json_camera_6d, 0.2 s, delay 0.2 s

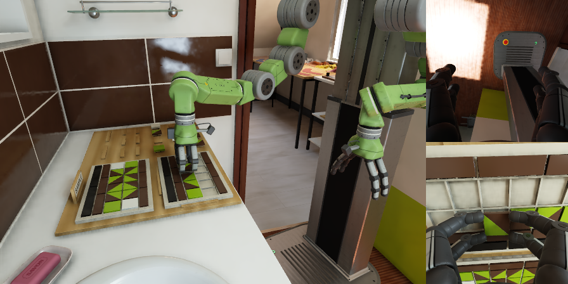R -86 82 855, -2 93 36, 25 35 -90, 34, tips 18 -25 130, 18 24 130, -18 24 130, -18 -25 130. L 436 118 819, 2 91 41, -41 -37 83, 126, tips 18 74 147, 18 -74 147, -18 -74 147, -18 74 147. Base. Camera 456, -2 -91 -41
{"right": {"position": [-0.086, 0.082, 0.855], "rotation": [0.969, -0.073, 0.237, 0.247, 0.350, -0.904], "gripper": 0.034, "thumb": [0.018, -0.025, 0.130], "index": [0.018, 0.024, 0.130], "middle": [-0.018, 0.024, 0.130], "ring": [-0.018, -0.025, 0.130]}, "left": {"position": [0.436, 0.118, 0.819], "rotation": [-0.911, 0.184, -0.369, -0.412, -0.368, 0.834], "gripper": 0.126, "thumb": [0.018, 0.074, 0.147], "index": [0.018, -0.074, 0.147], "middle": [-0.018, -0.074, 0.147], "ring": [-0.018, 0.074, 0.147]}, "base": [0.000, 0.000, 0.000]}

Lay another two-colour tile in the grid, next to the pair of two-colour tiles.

{"right": {"position": [-0.085, 0.089, 0.860], "rotation": [0.967, -0.108, 0.229, 0.253, 0.378, -0.891], "gripper": 0.019, "thumb": [0.018, -0.022, 0.129], "index": [0.018, 0.018, 0.127], "middle": [-0.018, 0.019, 0.127], "ring": [-0.018, -0.019, 0.127]}, "left": {"position": [0.436, 0.117, 0.819], "rotation": [-0.911, 0.183, -0.369, -0.411, -0.367, 0.834], "gripper": 0.126, "thumb": [0.018, 0.074, 0.147], "index": [0.018, -0.074, 0.147], "middle": [-0.018, -0.074, 0.147], "ring": [-0.018, 0.074, 0.147]}, "base": [0.000, 0.000, 0.000]}
